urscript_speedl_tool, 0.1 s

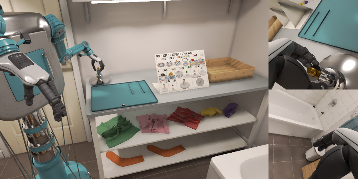R -228 236 363, 0 100 0, 88 0 -48, 96, tips 15 -12 123, 21 106 124, 4 106 125. L -325 552 1419, 1 100 0, -98 1 22, 38, tips 16 -21 124, 23 -74 126, 6 -74 126. Base. Camera 1465, -1 47 88, 100 3 0

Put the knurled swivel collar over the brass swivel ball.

speedl(in_tool([0.000, 0.000, 0.000, 0.00, 0.00, 0.00]), a=5) # right
rq_move(0) # right
set_thumb([0.000, 0.000, 0.000]) # right
set_index([0.000, 0.000, 0.000]) # right
set_middle([0.000, 0.000, 0.000]) # right
speedl(in_tool([0.000, 0.000, 0.000, 0.00, 0.00, 0.00]), a=5) # left
rq_move(149) # left
set_thumb([0.000, 0.000, 0.000]) # left
set_index([0.007, 0.010, -0.005]) # left
set_middle([0.000, 0.016, -0.005]) # left
set_base([0.000, 0.000, 0.00])
